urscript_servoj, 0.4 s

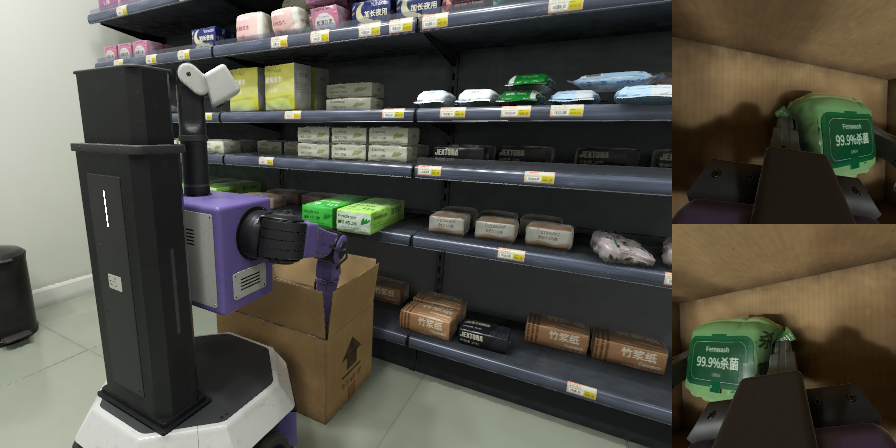R joints 77 -10 7 75 -23 32 8, 468 -73 37, 44 31 -84, 14 -95 -28, 0. L joints 77 -9 9 74 -20 31 4, 469 60 38, 44 -31 -84, -14 -95 28, 0. Torso joints 217. Camera -588 -779 862, 83 50 -23, 52 -85 1
servoj([1.3506, -0.1685, 0.1196, 1.3139, -0.4026, 0.5579, 0.1420]) # right
rq_move(255) # right
servoj([1.3446, -0.1638, 0.1601, 1.3001, -0.3440, 0.5420, 0.0685]) # left
rq_move(255) # left
set_torso([0.217])

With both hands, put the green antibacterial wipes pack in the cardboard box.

servoj([1.3687, -0.1702, 0.1301, 1.3327, -0.4130, 0.5658, 0.1459]) # right
servoj([1.3631, -0.1639, 0.1716, 1.3209, -0.3473, 0.5444, 0.0675]) # left
set_torso([0.199])
